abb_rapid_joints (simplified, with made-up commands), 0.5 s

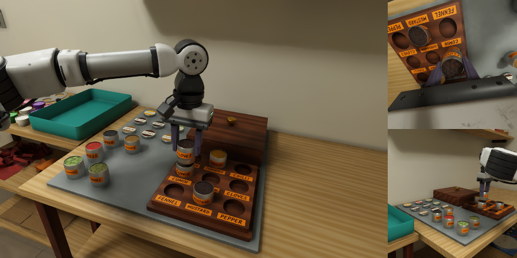R joints -47 101 81 106 76 95 121, 708 -66 983, 0 0 -100, 4 100 0, 47. Torso joints 609. Base. Camera 242 -204 1302, 85 22 -48, 28 -96 5
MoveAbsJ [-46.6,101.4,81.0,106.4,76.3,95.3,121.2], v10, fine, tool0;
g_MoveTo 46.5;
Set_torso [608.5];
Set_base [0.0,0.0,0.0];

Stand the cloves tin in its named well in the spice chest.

MoveAbsJ [-30.6,101.4,84.8,101.7,77.6,92.5,110.7], v300, fine, tool0;
g_MoveTo 30.5;
